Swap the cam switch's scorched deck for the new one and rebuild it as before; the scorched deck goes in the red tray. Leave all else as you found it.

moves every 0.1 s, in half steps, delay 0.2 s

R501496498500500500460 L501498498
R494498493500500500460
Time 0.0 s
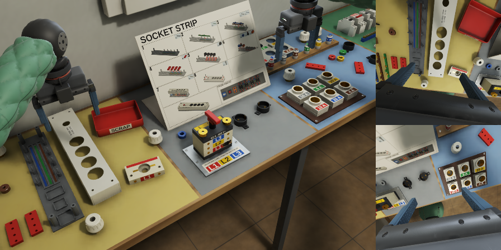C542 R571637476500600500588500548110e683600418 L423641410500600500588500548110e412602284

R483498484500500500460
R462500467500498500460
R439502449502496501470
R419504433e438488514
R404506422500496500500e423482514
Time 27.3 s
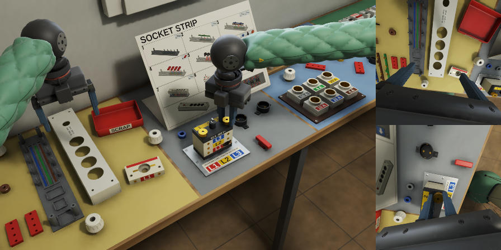C542 R520665432500600501590500456022e646604427 L423641410500600500588500548110e412602284

R501498498498384499500
R503498499500384500500e487532510
R503498499500386500500
R503498497500384500500e490530509
R503498499500394500511
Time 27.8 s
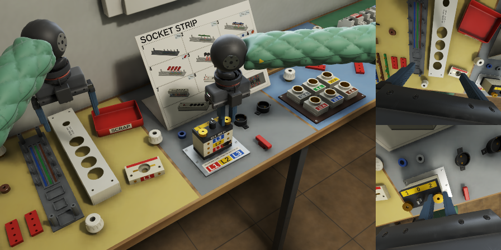C542 R519665432500600500582500557022e646611429 L423641410500600500588500548110e412602284

R503498499500432500500
hold
R503498499500496500500
hold
hold
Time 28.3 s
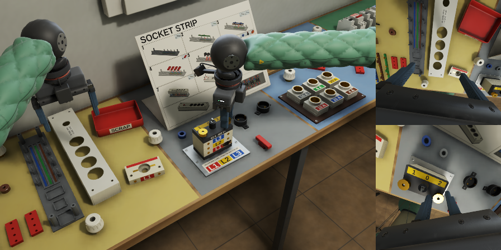C542 R520665432500600500533500594033e646616431 L423641410500600500588500548110e412602284

hold
R503498499500548500500e492494499
R503496499500594500500
R503494497500612500500e489482495
R503498497500616500500
R503498499500616500500e493482495
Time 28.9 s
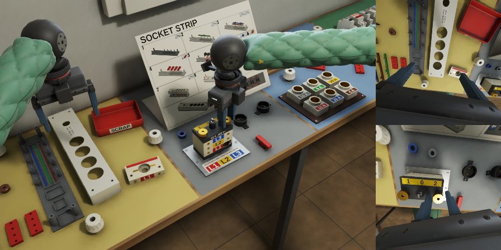C542 R520665432500600500570500571033e646614430 L423641410500600500588500548110e412602284

R502498501500616500500
R503496499502616501500
R503496499502616501500e490480494
R503496499499616502500
R503496499499614502500e490480494
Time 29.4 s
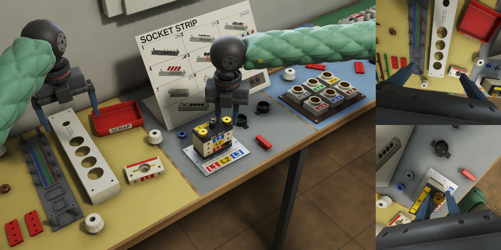C542 R520665432500600500596500474033e646607428 L423641410500600500588500548110e412602284

R503498499500616500500
R503496499500616500500e487472490
R503498499500616500500
R503496499502614501500
R503496499502614501500e484478491
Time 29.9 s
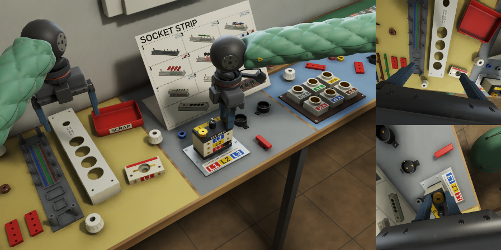C542 R520665432500600500524500403033e646599425 L423641410500600500588500548110e412602284

R503496499500616500500
R503496499500614500500e481472488
R503498499500616500500
R503496499502616501500e481468484
R503498499502618501500
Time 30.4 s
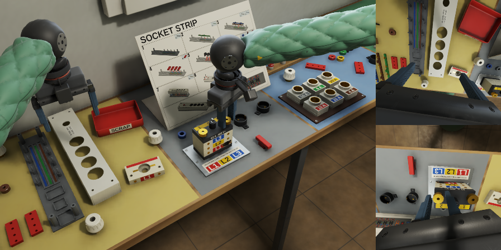C542 R519665432500600500428500431033e645590421 L423641410500600500588500548110e412602284

R503496499500614500500e477466482
R503496499499612502500
R503496499500616500500
R503498499500614500500e470464477
R503498499500614500500
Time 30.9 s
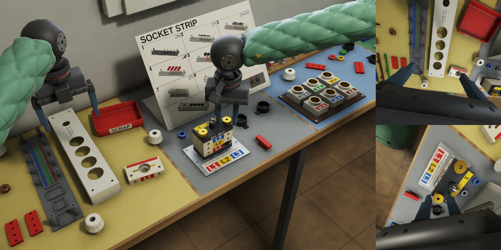C542 R520665432500600500404500530033e642579415 L423641410500600500588500548110e412602284

R503496499500608500479
R503496499500566500500
R504496502502526501500
hold
hold
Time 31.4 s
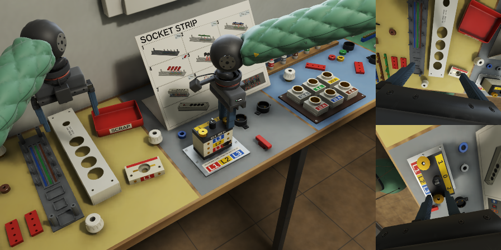C542 R519665432500600500457500590024e638568408 L423641410500600500588500548110e412602284

R503498499
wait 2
R503498499500452500500
R503498499500406500500e503550536
R503498499500386500500
R503498499500384500500
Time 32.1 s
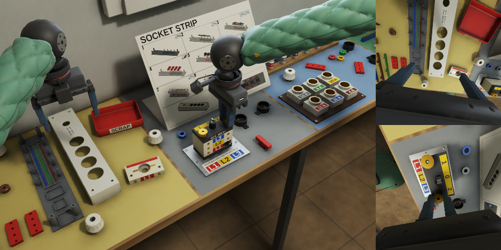C542 R519665432500600501438500579022e639569409 L423641410500600500588500548110e412602284

R503498499498384499500e501558535
R503498499498384499500
R503498499500384500500
R503498499500384500500e497552529
R503498499500386500500
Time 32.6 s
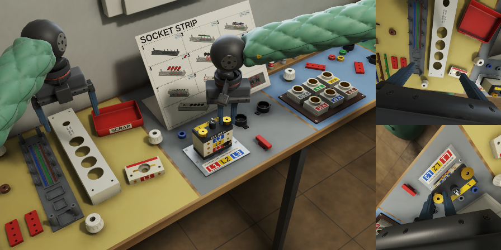C542 R520665432500600500403500474022e644584418 L423641410500600500588500548110e412602284

R503498499500386500500
R503498499500384500500e493548523
R503498499500384500500
R503498499500386500500e491542518
R503498499500386500500
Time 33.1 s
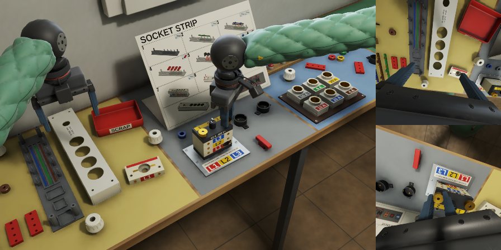C542 R520665432500600500465500406022e645593422 L423641410500600500588500548110e412602284

R503498499500384500500e489540517
R503498499500384500500
R503498499500386500500
R503498499500384500500e486538514
R503498499500386500500
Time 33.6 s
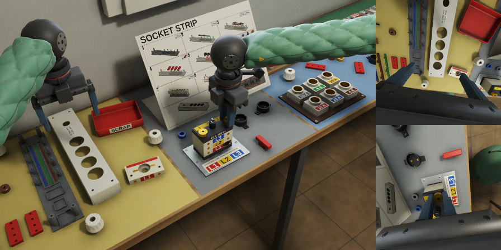C542 R520665432500600500572500431022e647603427 L423641410500600500588500548110e412602284

R501498498500386500500e487534512
R503498499500384500500
R503498499500386500500e487532510
R503498499500382500500
R503498499500384500500
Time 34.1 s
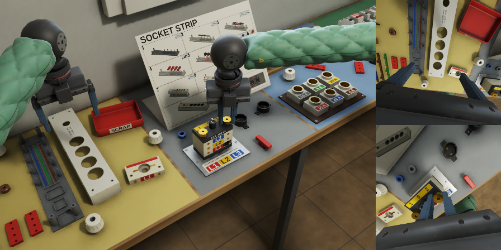C542 R520665432500600500596500528022e647610429 L423641410500600500588500548110e412602284

R503498499500386500500e485528509
R503498499500392500511
R503498499500432500500
R503498499500476500500
hold
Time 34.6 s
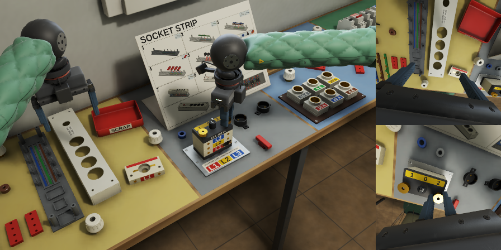C542 R519665432500600500538500592024e646615430 L423641410500600500588500548110e412602284

hold
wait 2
R503498499500546500500
R503498499500590500500e491486496
R503496499502610501500
R503494499502612501500
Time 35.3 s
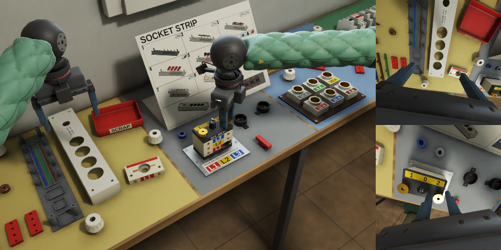C542 R520665432500600500553500585033e646616431 L423641410500600500588500548110e412602284

R503496499500612500500e491486496
R503496499500612500500
R503498499500610500500e489482495
R503498499499612502500
R503496499501612503500e491480494
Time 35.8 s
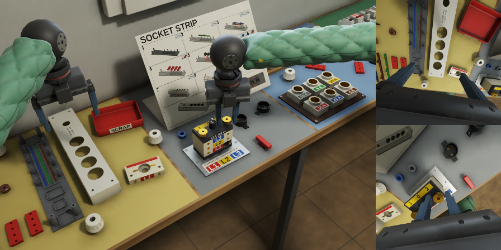C542 R519665432501600500600499499033e646609429 L423641410500600500588500548110e412602284

R503498499500608500500
R503496499500610500500e486478492
R503498499500614500500
R503496499502618501500
R503496499500618500500e484476491
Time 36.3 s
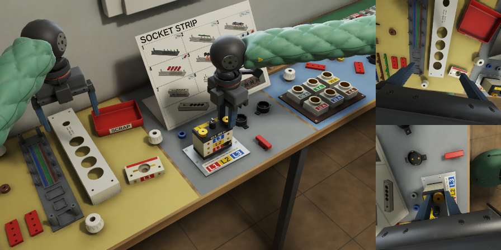C542 R520665432500600500551500414033e646602426 L423641410500600500588500548110e412602284

R504496500500616500500
R503496499501614503500e485472490
R503498499502616501500
R503496499500618500500e480470485
R503498499500618500500
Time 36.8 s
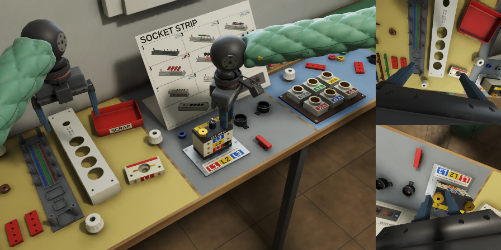C542 R520665432500600500450500414033e645593423 L423641410500600500588500548110e412602284

R503496499500616500500
R503496499500618500500e476466484
R503496499502614501500
R503496499502590501479
R503498499500546500500
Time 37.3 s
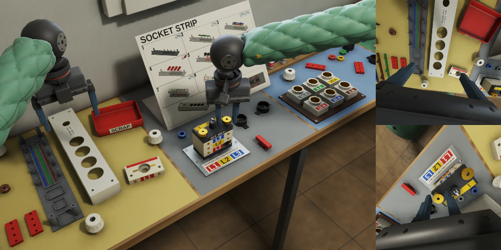C542 R519665432500600500401500514033e642580416 L423641410500600500588500548110e412602284

hold
hold
hold
hold
R503498499500452500500e492526514
R503498499500404500500
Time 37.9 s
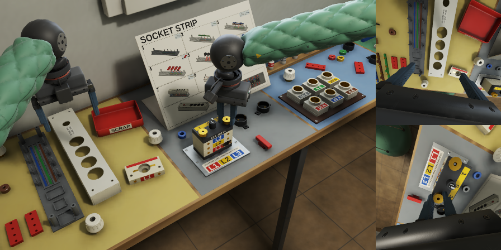C542 R520665432500600500406500534022e642578415 L423641410500600500588500548110e412602284

R503496499500384500500
R503496499500380500500e499552530
R503496499500380500500
R503496499500382500500e494550526
R503496499498382499500
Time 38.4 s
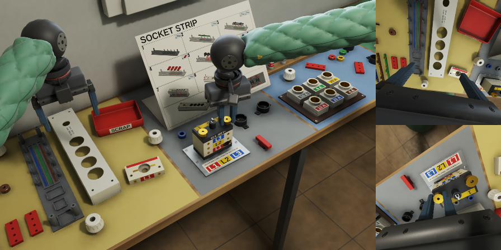C542 R520665432500600500408500460022e644586419 L423641410500600500588500548110e412602284

R503496499500382500500e492546520
R503496499500384500500
R501494498500384500500e491542518
R501494498500384500500
R501494498500382500500e490536515
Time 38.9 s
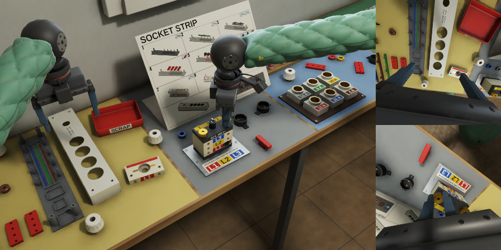C542 R520665432500600500492500400022e646596424 L423641410500600500588500548110e412602284

R503494499500386500500
R503494499500388500500
R503494499500390500500e488536513
R501494498500388500500
R501494498500388500500e485532511
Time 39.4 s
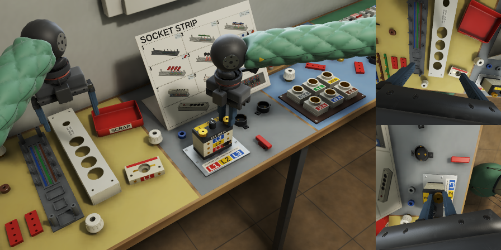C542 R520664432500600500582500443022e647605427 L423641410500600500588500548110e412602284

R503492499500386500500
R503492499500388500500e487530510
R503492499500390500500e484528508
R503496497501390498500e488528508
R503498499500390500500
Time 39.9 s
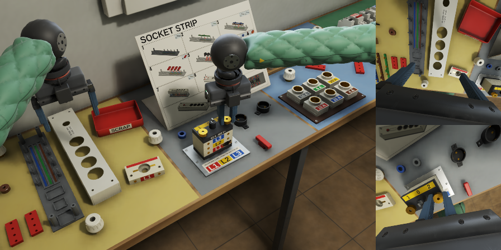C542 R520664432500600500591500542022e647611429 L423641410500600500588500548110e412602284

R503498499500412500500
R503498499500458500500
R503498499
hold
hold
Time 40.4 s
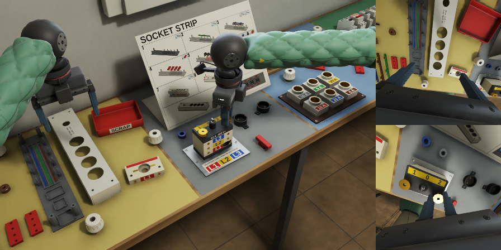C542 R520664432500600500534500594022e646616431 L423641410500600500588500548110e412602284

R503484499500500500500
R503470499e488488497
R503458499500502500500
R507458499500506500500
R514472502500522500500
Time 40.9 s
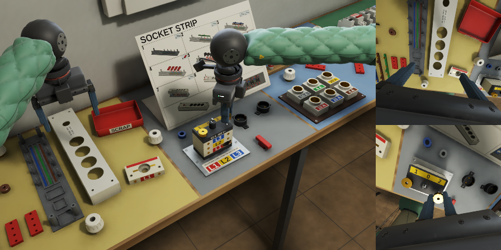C542 R520660432500600500534500594022e646614430 L423641410500600500588500548110e412602284

R524488503500540500500
R539496505500564500500
R549498507499584502500e536494495
R553500507499594502500e544488492
R556500505500596500500e544492492
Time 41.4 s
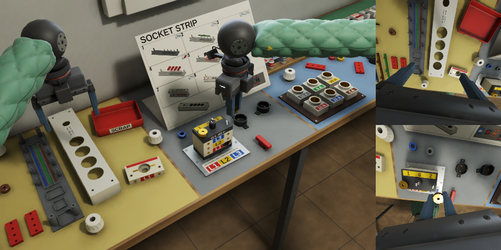C542 R527656433500600500572500569022e653610428 L423641410500600500588500548110e412602284

R558506506500598500500e540496492
R557512508500600500500e542500493
R557518508500602500500e544502492
R555520507500600500500e540504492
R555522507500596500500e538504492
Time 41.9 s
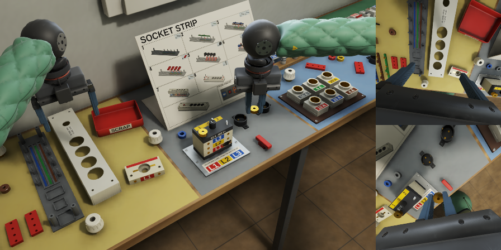C542 R540658435500600500600500495022e665608426 L423641410500600500588500548110e412602284

R555520507500598500500e541504491
R556522505500600500500e541506491
R555522507500600500500e541508491
R553522507500598500500e537506489
R552522506500592500500e534510490
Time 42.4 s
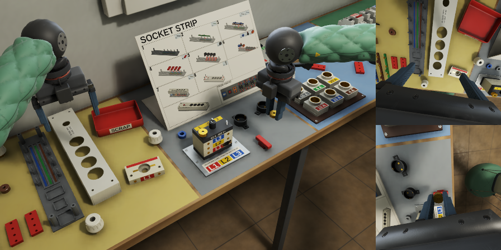C542 R554665437500600500557500418022e679607422 L423641410500600500588500548110e412602284

R541534506500574500500e526514495
R529546503500552500500
R516558502500530500500
R505564498500512500500
R501552498
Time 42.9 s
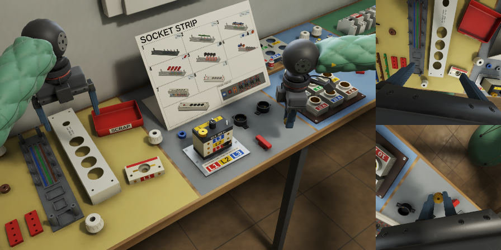C542 R565677439500600500493500400022e690611419 L423641410500600500588500548110e412602284

R501534498
R501522498e486508507
R502516496
R501508498
hold
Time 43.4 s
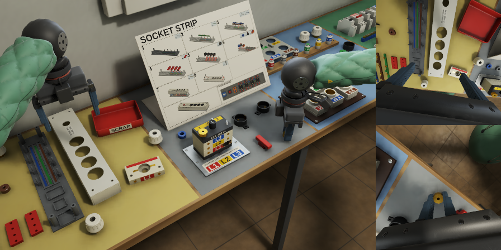C542 R565687439500600500492500400022e690615420 L423641410500600500588500548110e412602284

hold
R501498498502500501518
hold
R499498497500500500500
hold
R501494498
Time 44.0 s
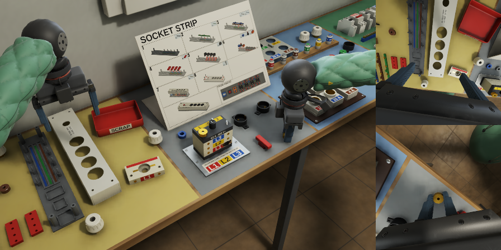C542 R565688439500600500492500400035e690615420 L423641410500600500588500548110e412602284

R501486498
R501472498
R499448497500504500500
R493428495500508500496
R478422491500520500500e468460500
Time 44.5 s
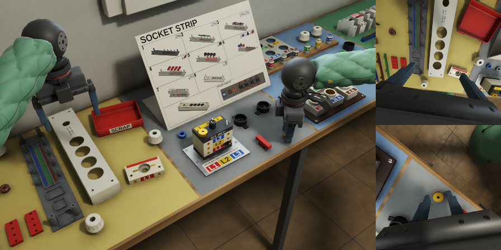C542 R565685439500600500492500400040e690614420 L423641410500600500588500548110e412602284

R460422486500538500500e451454504
R437436479500560500500e429454510
R421448477500576500500e411452512
R412454473500584500500e399448509
R404454470500592500500e395446505
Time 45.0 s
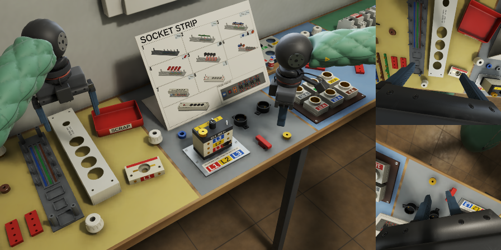C542 R555666436500600500458500409036e678601420 L423641410500600500588500548110e412602284

R407460469500592500500e394448500
R409468470502590501500e396452497
R409478470502590501500e393458493
R409486470500592500500e392462491
R412490473499588502500e396466486
